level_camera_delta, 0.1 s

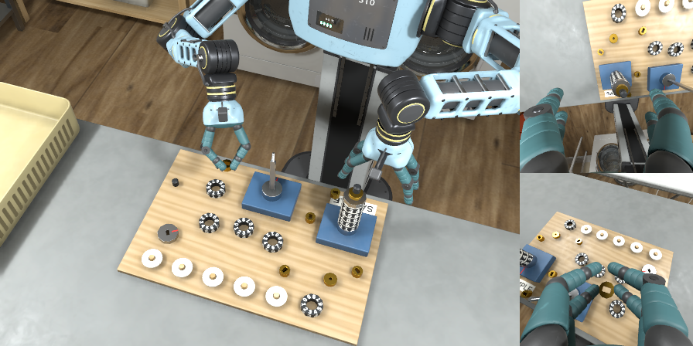R -67 916 696, 6 75 -65, -100 0 -10, 7, tips 19 -13 129, 19 9 128, -19 18 130, -19 -17 131. L 229 848 608, 0 100 0, -90 0 44, 112, tips 19 66 131, 19 -66 131, -19 -66 131, -19 66 131. Camera 1111, 0 81 59, 100 0 0

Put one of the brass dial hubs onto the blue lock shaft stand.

R555463510500507500493t500507497i500492496m500482493r500518493 L500500500500500500500
